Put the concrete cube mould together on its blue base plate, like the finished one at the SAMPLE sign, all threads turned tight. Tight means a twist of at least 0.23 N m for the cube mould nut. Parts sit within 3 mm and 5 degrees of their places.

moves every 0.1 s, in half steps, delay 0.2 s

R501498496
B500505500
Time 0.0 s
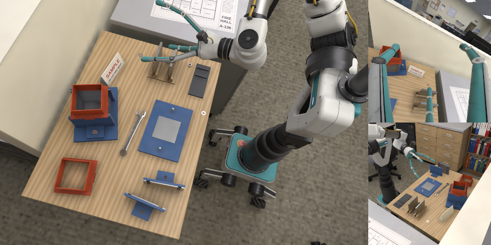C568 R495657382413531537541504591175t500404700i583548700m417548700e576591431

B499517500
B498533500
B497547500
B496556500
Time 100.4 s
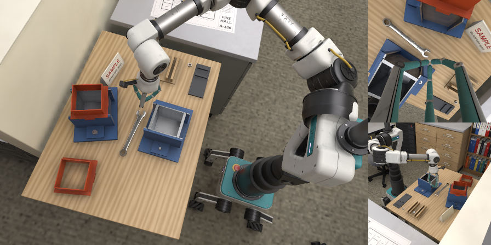C568 R483715353481598504518499598007t500492700i509505700m491506700e558627411

R551458376501508492500
R549474375506508483500
R546488378511508474500
R537514390518508468500e428496370
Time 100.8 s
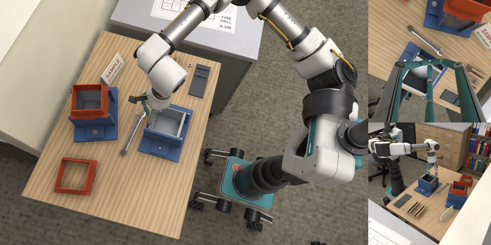C568 R490707336481598505522500598007t500492700i509505700m491506700e554622404

R528540410523508466500
R516570444520506473500
R508592471513504481500
R503600491507502492500
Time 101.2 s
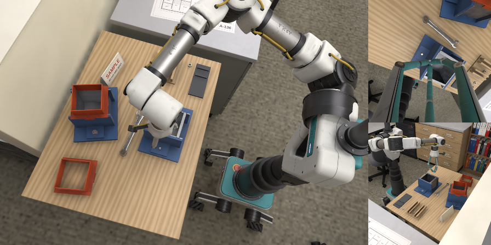C568 R498709318498599514525487596007t500492700i509505700m491506700e542620383

R503596499
R503578499
R503562499
R501536498
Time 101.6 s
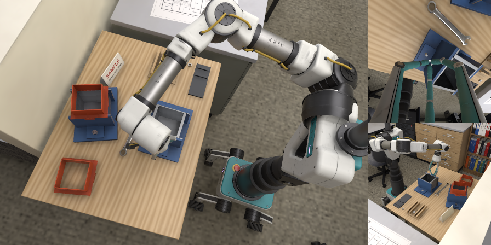C568 R499724314506598520526479594007t500492700i509505700m491506700e537629375

R501516498
hold
hold
hold
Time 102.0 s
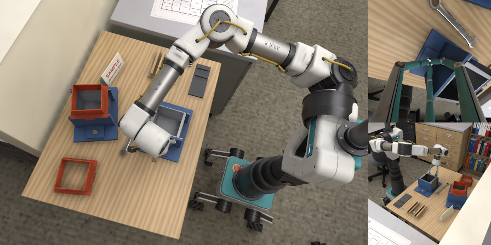C568 R499733315506598520526479594007t500492700i509505700m491506700e535634374

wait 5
R501500496
R499506496
R500510494
R498512493500502500500
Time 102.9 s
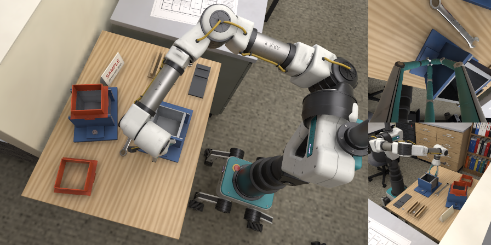C568 R499733314506598520526479594007t500492700i509505700m491506700e536634374

R500510494
R499510496
R501510496
R501510498
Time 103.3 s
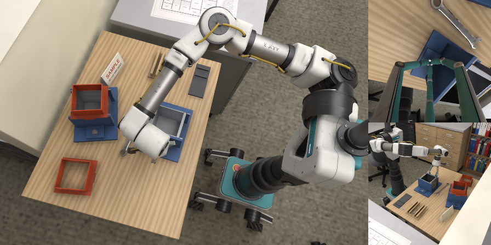C568 R499735314506598520526479594007t500492700i509505700m491506700e535635373

R501508498
hold
hold
hold
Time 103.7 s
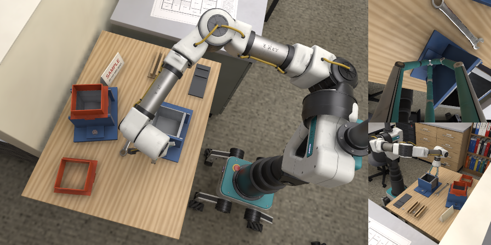C568 R499737314506598520527479594007t500492700i509505700m491506700e535636373

hold
Rt500503498i495497497m505496497
Rt500496499i501501499m499500499
Rt500491500i506503500m495502500
Rt500490501i507504501m494503501
Rt500494501
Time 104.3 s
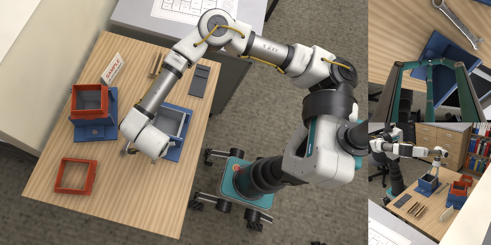C568 R499737314506598520527479594008t500491698i509505699m490506699e535637373

Ri502501500m498501500
hold
R501496496
R501476492
R498450487t500497500i502501500m498501500
R496420482t500492500i507504500m493504500
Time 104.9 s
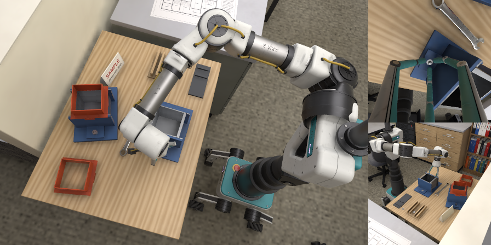C568 R499737314506598520527479594022t500482700i515509699m485509699e535637373

R495404483t500487500i512507500m488507500
R497398503495510502500t500484500i515508500m485509500e518448521
R500402530489518507500t500483500i515509500m485509500e531446556
R502418565484528509500t500483500i515509500m485509500
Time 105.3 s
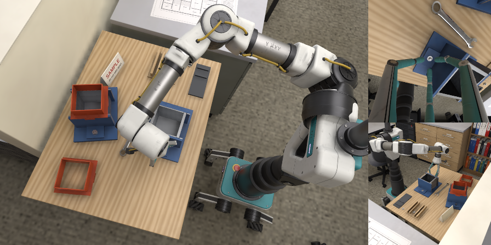C568 R498726312506598520527479594037t500474700i521512699m479512699e535631372

R505438591482530508500t500485500i513508500m487508500
R506456606480532508500m491505500
R506468613481530506500
R508476613481530506500
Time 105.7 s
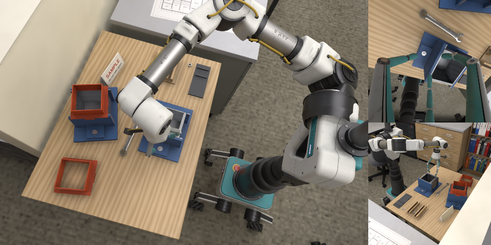C568 R498712319503599512539488591081t500453700i540523700m460523700e542623385

R508482613481530506500
R508488613482532504500
R507492615482532504500e586520597
R507496615480530501500
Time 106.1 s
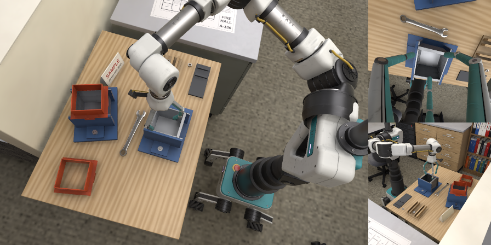C568 R498708341500600498557502582089t500449700i544525699m456526700e558625411

R507498615480530501500
R507502615480530501500
R507506615481530500500
R507512615479530499500
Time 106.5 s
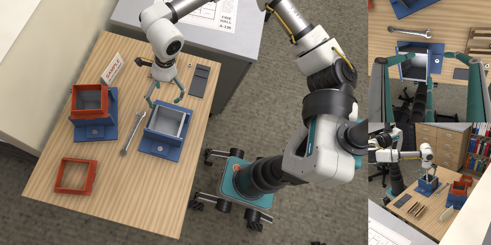C568 R499707357497599488569510571089t500449700i544525699m456526700e570628422

R508516613479530499500
R508520613479530499500e574536542
R508524613480530497500e566536534
R507530611478530496500e560536528
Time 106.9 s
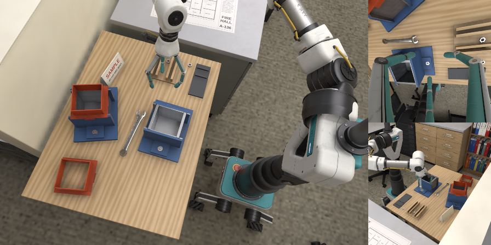C568 R500709376495597476581518556089t500449700i544525699m456526700e584635433

R508538607479528494500
R505540599481528495500
R507540587482524496500
R505540570484520496500
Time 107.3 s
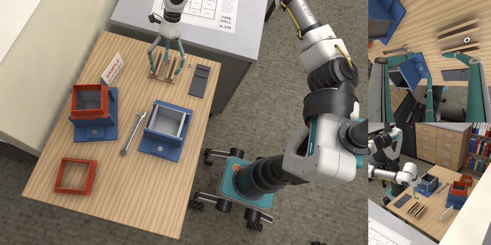C568 R501714395492593465589522539089t500449700i544525699m456526700e595641438

R504534553489516496500
R504522531492510497500
hold
hold
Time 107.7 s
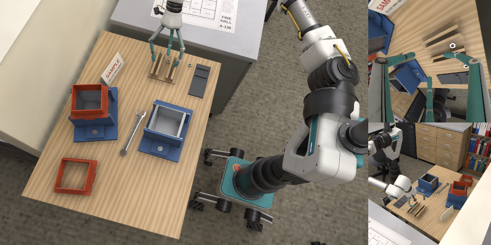C568 R501721408490590457594523525089t500449700i544525699m456526700e599647440

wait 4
R501496496
hold
hold
hold
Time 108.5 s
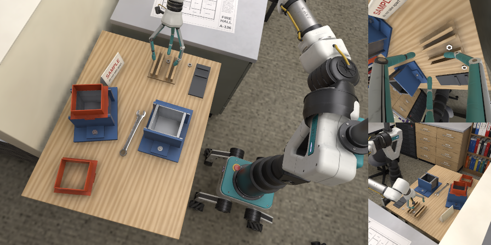C568 R502722410489589456595523522089t500449700i544525699m456526700e599648440

R501496498
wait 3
R501518498
R503540499
R504560501500502500500
R504562501
R504554501
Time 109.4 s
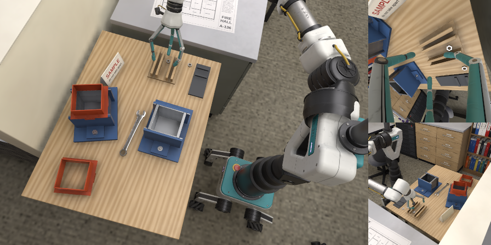C568 R502725410489589456595523522089t500449700i544525699m456526700e599649440

R503540499
R501522498
R501510496
R499502491i503501500
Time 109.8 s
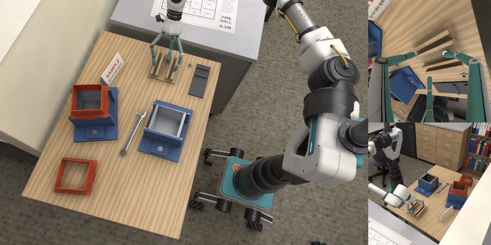C568 R502734411489589456595523522089t500449700i544525699m456526700e598653440

R498502482
R495500477i505501501
R494500475
R497500480i504501501
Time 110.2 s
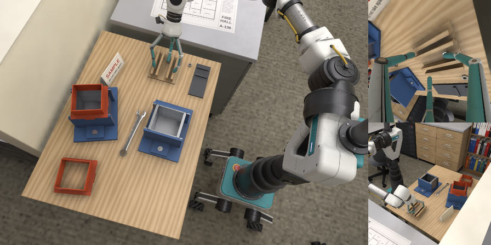C568 R501736409489589456595523521089t500449700i543525699m456526700e598653439

hold
hold
hold
hold
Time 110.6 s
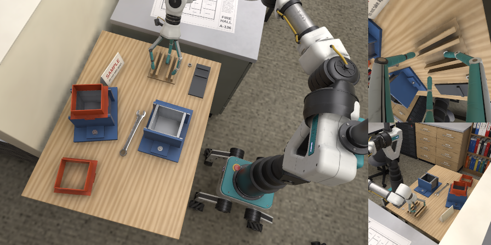C568 R501735407489589457595522522090t500449700i545525699m456526700e597653439

R498502487
R494502476e486500497
R488502462i502502501
R485502452
R484502443
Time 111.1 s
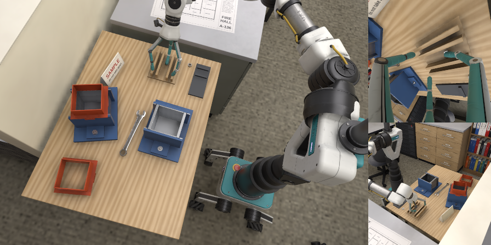C568 R500735405489589457595523522090t500449700i545526699m456526700e597653439

R484502439i501501501
R484502439
R486502440i501500501
R488502445i501500501
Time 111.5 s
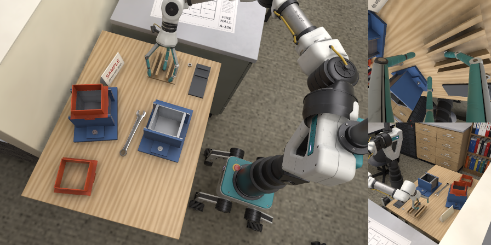C568 R497735397489590457595522522091t500449700i545526699m456526700e593652438

R492502450
R493502459
R496502464
R496504471
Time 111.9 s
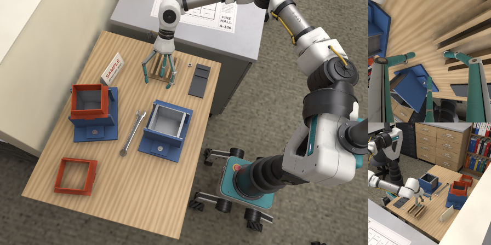C568 R495735388489590457595522522090t500449700i545526700m456526700e589652437

R497508473i501501500
R498512476
R498514476i501501500
R498514476e491506495
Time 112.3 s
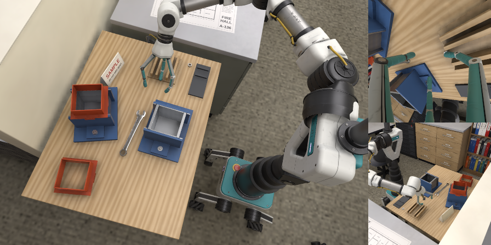C568 R493735384488590457595523522090t500449700i544525699m456526700e587652436

R497512473e491504495
R495504473
R494502468i504503501
R493500466
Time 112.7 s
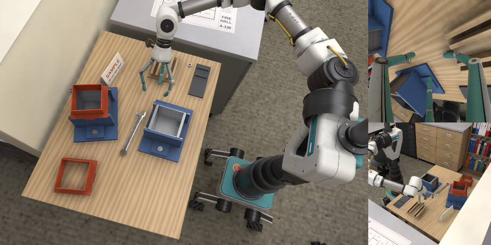C568 R493737380489589457595522522089t500449700i543525699m456526700e585652435

R495496466i501500500
R496496471i499499499
R497494480
R498488489
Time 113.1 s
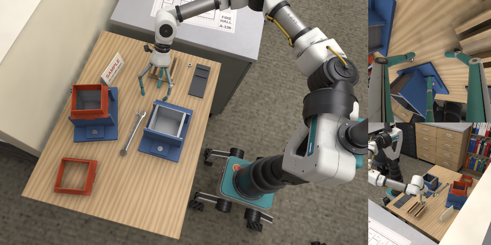C568 R492738375489589456595522522091t500449700i546527700m456526700e583652433

R501480496t500503500i498499500m502499500
R503470499506502502500t500508500i493496500m507496500
R506466500511504504500t500512500i490494500m510494500
R512468502520508509500t500512500i490494500m510494500
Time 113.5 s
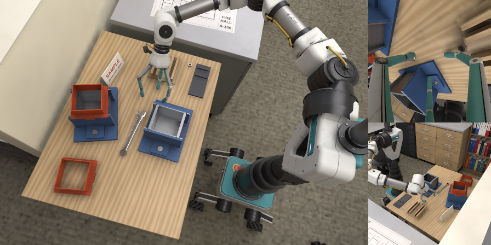C568 R491736374488589457595523521085t500452700i543525699m458525700e582651433

R517474506529512513500t500512500i490494500m510494500
R524480509535516515500t500512500i490494500m510494500
R524482511538518518500t500513500i490494500m510494500
R527486514538518518500t500513500i490494500m511494500e516444502
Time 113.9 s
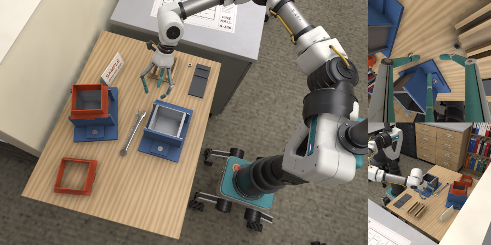C568 R492732375482593468595525520058t500466700i531518699m469518700e585647434

R525488513537518520500t500506500i490495500m509495500e510446497
R525492513536516519500t500504500i496498500m505497500e506454496
R524494511534516519500m501499500
R522496510530514517500t500506498i496497498m505497498
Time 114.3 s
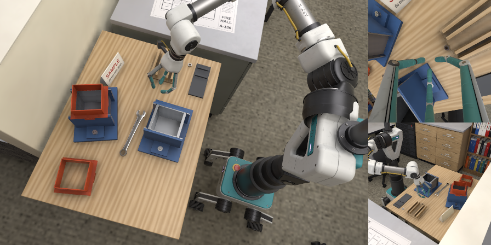C568 R496730380469595491593532516030t500479700i519511699m482511700e588637435

R516496508523512513500t500501500i498499500m501499500
R509496503514506507500t500499500
hold
R503498499
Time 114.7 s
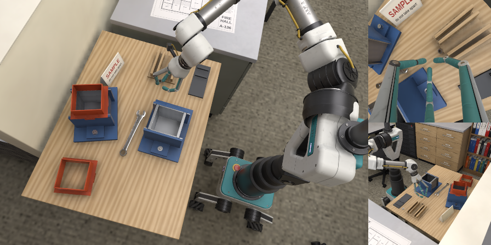C568 R498729383460591509591539514023t500483699i516509699m484509699e588632434

R501498498502500501500
hold
hold
hold
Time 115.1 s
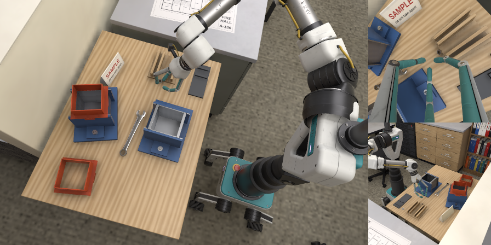C568 R499729383459591511591539515026t500481699i517510699m483509700e587631433

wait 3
R498502510495496492500
R494508521490492481500
R491512537484488473500
R486514544482486468500
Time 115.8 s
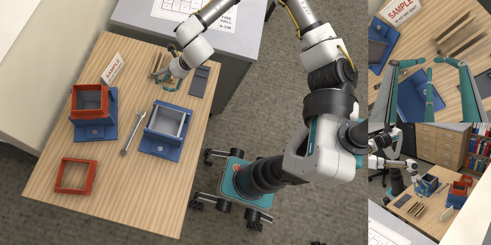C568 R498730384461592510592537515026t500481699i517510699m483509700e587631433

R485516548478484467500
R485518548476482466500
R487524542477482468500
R488526532478484473500
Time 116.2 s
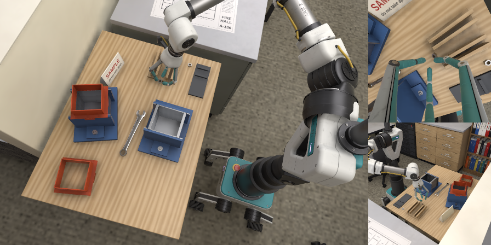C568 R497733391479598497596521520026t500480699i517510699m483509700e587635434

R493532519485490482500
R497534508491494490500
R501526498
R500514494
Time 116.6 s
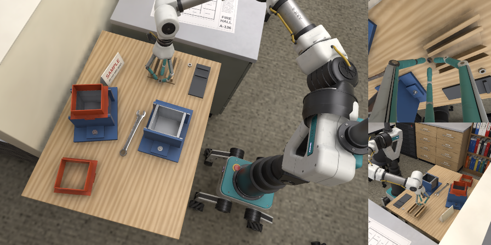C568 R496738395495599484596509526026t500480699i517510699m483509700e583642433

R498504487
R498500482
R497498478
R495498477
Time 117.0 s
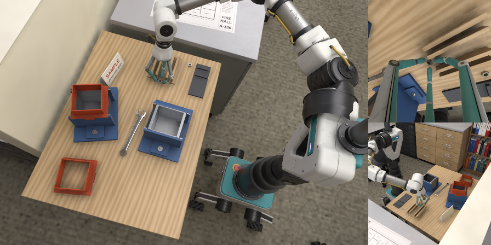C568 R496741395496598483596509526026t500480699i517510699m483509700e581644433

R497498480e488496493
R497498484
R500498489
hold
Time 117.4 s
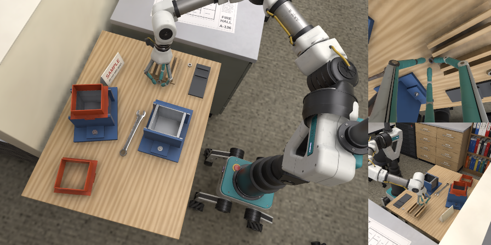C568 R495741391496598483596509526026t500480699i517510699m483509700e580644432

hold
hold
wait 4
R495498490507500498500
R490498481512500496500
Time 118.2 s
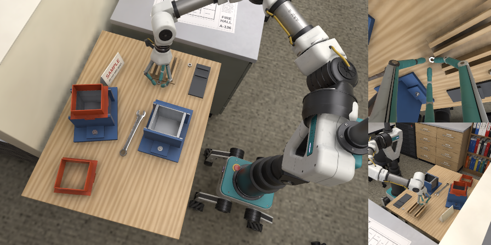C568 R495741391496598483596509526026t500480699i517510699m483509700e579643431

R488502481
R494506487
R500506494
R502504494
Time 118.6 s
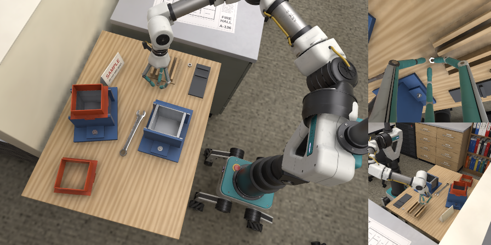C568 R494742389497599488596506527026t500480699i517510699m483509700e575642428

R500504487i501500501
R499502480
R499502472
R499502468
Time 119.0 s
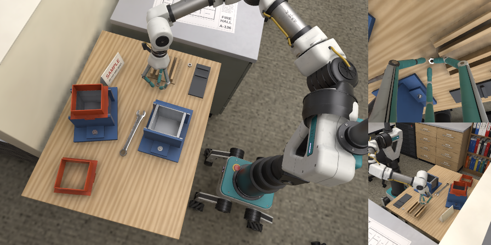C568 R493742388497599489596506527025t500480699i516509698m483509700e574642428

R499502468i502501502
R499502472
R499502478
R501500485
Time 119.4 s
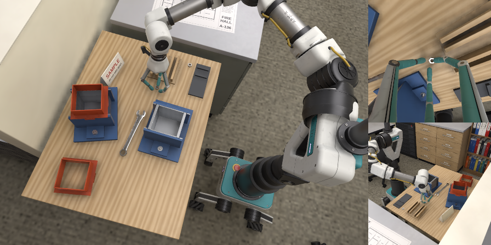C568 R493742384497599489596506527026t500480699i517509699m483509700e572642427

R502492490i500501501
R503484497500500500500
R504480501503506499500
R504480506508516496500
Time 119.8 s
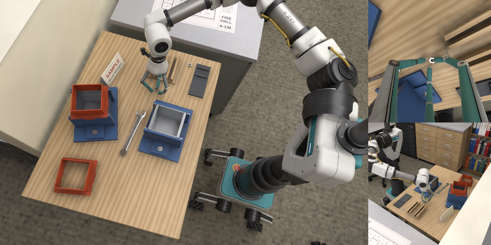C568 R493741382497599489596505527027t500480699i518510700m483509700e571641426

R505484508512526496500i499499499
R504486512515530495500
R505490515515530495500
R506492513512526496500
